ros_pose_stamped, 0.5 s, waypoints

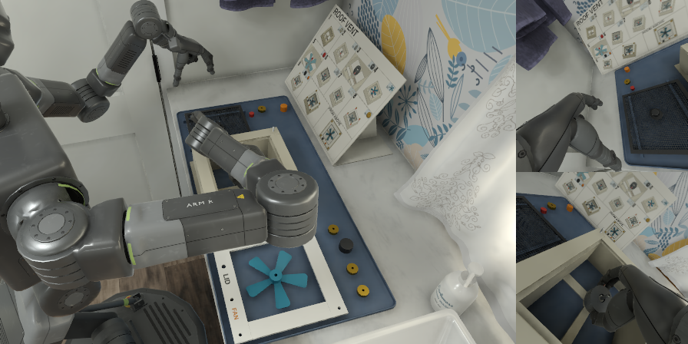R 447 -65 46, -1 1 -100, 99 -15 -1, 43, tips 14 18 124, 24 76 125, 6 76 125, -10 43 56, -22 42 51. L 503 271 148, 0 0 -100, -100 0 0, 96, tips 15 12 123, 24 -105 124, 6 -106 125, -10 -40 66, -22 -39 60. Base. Camera 38 -630 822, 42 53 -74, 80 -61 2
right_pose: {position: {x: 0.4468, y: -0.0654, z: 0.0462}, orientation: {x: -0.760, y: -0.650, z: -0.001, w: 0.007}}
right_gripper: {position: 0.0431}
right_thumb: {thumb_x: 0.0145, thumb_y: 0.0176, thumb_z: 0.1241}
right_index: {index_x: 0.0237, index_y: 0.0760, index_z: 0.1253}
right_middle: {middle_x: 0.0058, middle_y: 0.0755, middle_z: 0.1252}
right_ring: {ring_x: -0.0100, ring_y: 0.0429, ring_z: 0.0556}
right_little: {little_x: -0.0218, little_y: 0.0415, little_z: 0.0509}
left_pose: {position: {x: 0.5033, y: 0.2715, z: 0.1477}, orientation: {x: 0.707, y: -0.707, z: -0.002, w: 0.001}}
left_gripper: {position: 0.0960}
left_thumb: {thumb_x: 0.0151, thumb_y: 0.0123, thumb_z: 0.1230}
left_index: {index_x: 0.0241, index_y: -0.1054, index_z: 0.1244}
left_middle: {middle_x: 0.0059, middle_y: -0.1062, middle_z: 0.1253}
left_ring: {ring_x: -0.0096, ring_y: -0.0403, ring_z: 0.0664}
left_little: {little_x: -0.0216, little_y: -0.0389, little_z: 0.0600}
base: {forward: 0.0000, left: 0.0000, turn_left: 0.000}

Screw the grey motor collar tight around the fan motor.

right_pose: {position: {x: 0.4464, y: -0.0651, z: 0.0458}, orientation: {x: -0.992, y: -0.124, z: 0.002, w: 0.001}}
right_gripper: {position: 0.0286}
right_thumb: {thumb_x: 0.0169, thumb_y: 0.0365, thumb_z: 0.1203}
right_index: {index_x: 0.0225, index_y: 0.0655, index_z: 0.1241}
right_middle: {middle_x: 0.0055, middle_y: 0.0660, middle_z: 0.1234}
right_ring: {ring_x: -0.0102, ring_y: 0.0428, ring_z: 0.0556}
right_little: {little_x: -0.0214, little_y: 0.0415, little_z: 0.0509}
left_pose: {position: {x: 0.5035, y: 0.2723, z: 0.1475}, orientation: {x: 0.707, y: -0.707, z: -0.002, w: 0.001}}
left_thumb: {thumb_x: 0.0150, thumb_y: 0.0120, thumb_z: 0.1231}
left_index: {index_x: 0.0241, index_y: -0.1054, index_z: 0.1243}
left_ring: {ring_x: -0.0097, ring_y: -0.0403, ring_z: 0.0670}
left_little: {little_x: -0.0212, little_y: -0.0390, little_z: 0.0603}
base: {forward: 0.0000, left: 0.0002, turn_left: 0.000}
